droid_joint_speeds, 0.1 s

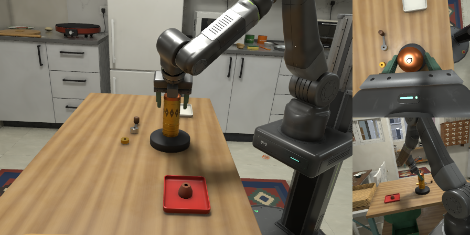R joints 8 39 87 -26 70 -49, 501 -210 141, -28 -38 -88, -80 60 0, 72. Torso joints 443. Camera 991 470 452, -55 -74 -39, -81 58 6

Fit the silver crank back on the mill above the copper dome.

[0.02, -0.31, -0.28, 0.13, 0.48, -0.30, 0.35, 0.000]
